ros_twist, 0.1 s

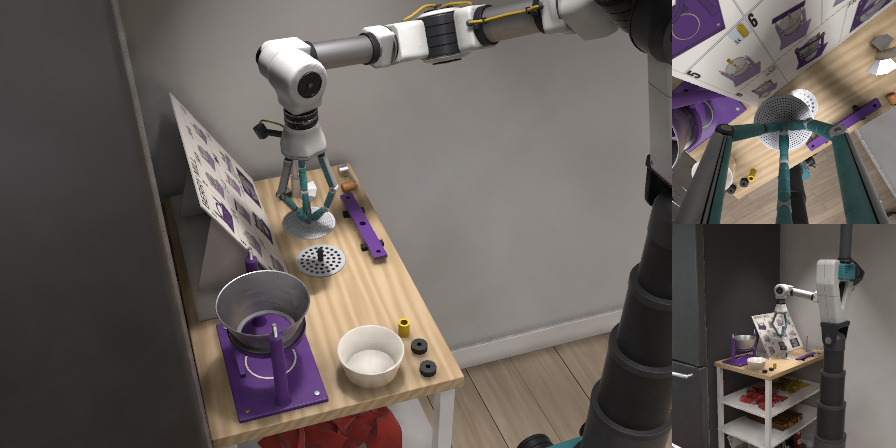R 548 -361 154, 0 0 -100, -93 -37 0, 8, tips 0 -10 198, 9 5 199, -9 5 199. Base. Camera 857 849 1109, -23 -75 -62, -95 32 -4

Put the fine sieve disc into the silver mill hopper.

twist: {linear: {x: 0.079, y: 0.207, z: 0.089}, angular: {x: -0.06, y: 0.01, z: 0.09}}
gripper: {position: 0.000}
thumb: {thumb_x: 0.000, thumb_y: 0.000, thumb_z: 0.000}
index: {index_x: 0.000, index_y: 0.000, index_z: 0.000}
middle: {middle_x: 0.000, middle_y: 0.000, middle_z: 0.000}
cmd_vel: {linear: {x: 0.000, y: 0.000}, angular: {z: 0.00}}
